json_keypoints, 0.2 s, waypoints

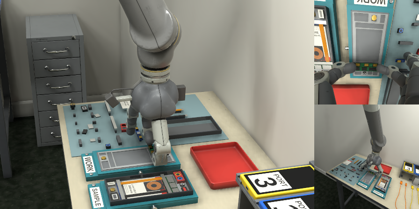R 520 -337 28, 1 4 -100, 19 98 4, 46, tips 0 -36 159, 30 100 173, 0 33 161, -30 102 173. Base. Camera 130 -1182 590, 38 81 -44, 91 -42 1
{"arm": {"points": [519.2, -342.6, 147.6, 514.3, -370.0, 26.2, 526.6, -304.8, 29.2], "thumb": [0.0, -36.5, 159.2], "index": [30.3, 99.7, 173.4], "middle": [0.0, 33.3, 161.0], "ring": [-30.3, 101.5, 173.0]}, "base": [0.0, 0.0, 0.000]}

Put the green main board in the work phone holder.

{"arm": {"points": [520.5, -338.2, 141.8, 514.7, -366.5, 21.1, 526.5, -303.9, 22.6], "thumb": [0.0, -34.5, 158.2], "index": [30.3, 106.8, 170.1], "middle": [0.0, 32.3, 161.0], "ring": [-30.3, 106.9, 170.3]}, "base": [0.7, 0.0, 0.000]}
